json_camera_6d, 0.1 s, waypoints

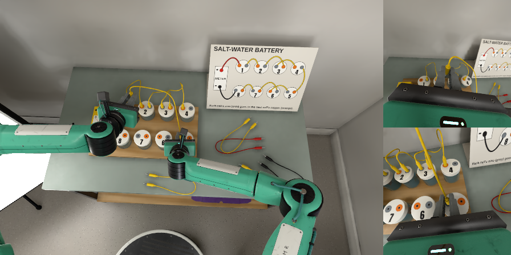R -43 32 1014, 0 -44 90, 100 0 0, 11. L -198 -99 826, 19 -62 76, 98 20 -7, 10. Base. Camera 1062, 1 -38 -93
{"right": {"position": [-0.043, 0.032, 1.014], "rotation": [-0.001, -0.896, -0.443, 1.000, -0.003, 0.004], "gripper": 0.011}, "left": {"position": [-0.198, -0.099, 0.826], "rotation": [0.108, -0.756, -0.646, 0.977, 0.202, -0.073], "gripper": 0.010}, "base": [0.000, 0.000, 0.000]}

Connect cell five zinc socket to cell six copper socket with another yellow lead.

{"right": {"position": [-0.043, 0.031, 1.014], "rotation": [-0.001, -0.897, -0.443, 1.000, -0.003, 0.004], "gripper": 0.021}, "left": {"position": [-0.198, -0.099, 0.826], "rotation": [0.112, -0.756, -0.644, 0.976, 0.205, -0.071], "gripper": 0.000}, "base": [0.000, 0.000, 0.000]}
